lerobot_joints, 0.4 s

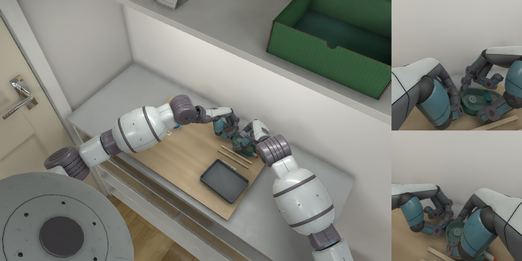R joints 70 54 -33 113 50 -63 67, 776 -234 39, 12 50 -85, 97 -24 0, 32, tips 21 22 153, 22 93 154, 9 55 79. L joints 92 18 -60 87 63 -54 45, 801 -203 23, -23 -56 -79, -92 40 -2, 0, tips 27 -51 131, 28 -65 134, 9 -54 81. Torso joints 316. Base. Camera 87 -212 1008, 58 13 -81, 22 -97 0
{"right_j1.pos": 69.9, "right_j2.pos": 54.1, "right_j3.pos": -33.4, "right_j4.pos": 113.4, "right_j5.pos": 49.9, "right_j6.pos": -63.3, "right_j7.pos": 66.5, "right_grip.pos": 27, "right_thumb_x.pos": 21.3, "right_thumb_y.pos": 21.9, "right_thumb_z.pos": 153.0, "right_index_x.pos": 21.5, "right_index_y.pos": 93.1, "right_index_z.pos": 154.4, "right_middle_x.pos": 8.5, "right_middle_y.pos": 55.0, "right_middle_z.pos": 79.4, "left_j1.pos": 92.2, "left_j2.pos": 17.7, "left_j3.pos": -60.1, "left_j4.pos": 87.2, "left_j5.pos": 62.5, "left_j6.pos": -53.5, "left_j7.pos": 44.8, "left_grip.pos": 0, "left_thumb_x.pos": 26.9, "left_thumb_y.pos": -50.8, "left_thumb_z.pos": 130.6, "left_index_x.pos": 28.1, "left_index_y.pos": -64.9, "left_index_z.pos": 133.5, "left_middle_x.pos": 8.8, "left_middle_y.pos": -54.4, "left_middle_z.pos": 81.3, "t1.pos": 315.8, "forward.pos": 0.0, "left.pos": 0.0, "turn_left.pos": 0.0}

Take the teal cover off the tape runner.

{"right_j1.pos": 66.9, "right_j2.pos": 55.3, "right_j3.pos": -30.7, "right_j4.pos": 113.8, "right_j5.pos": 51.6, "right_j6.pos": -57.7, "right_j7.pos": 67.0, "right_grip.pos": 14, "right_thumb_x.pos": 23.8, "right_thumb_y.pos": 53.1, "right_thumb_z.pos": 146.1, "right_index_x.pos": 26.2, "right_index_y.pos": 61.7, "right_index_z.pos": 146.4, "right_middle_x.pos": 8.6, "right_middle_y.pos": 55.1, "right_middle_z.pos": 79.3, "left_j1.pos": 91.3, "left_j2.pos": 17.4, "left_j3.pos": -60.7, "left_j4.pos": 86.0, "left_j5.pos": 62.4, "left_j6.pos": -53.0, "left_j7.pos": 44.1, "left_grip.pos": 0, "left_thumb_x.pos": 26.9, "left_thumb_y.pos": -66.1, "left_thumb_z.pos": 123.5, "left_index_x.pos": 31.2, "left_index_y.pos": -49.2, "left_index_z.pos": 125.4, "left_middle_x.pos": 8.8, "left_middle_y.pos": -55.5, "left_middle_z.pos": 78.8, "t1.pos": 315.1, "forward.pos": 0.1, "left.pos": 0.2, "turn_left.pos": 0.0}
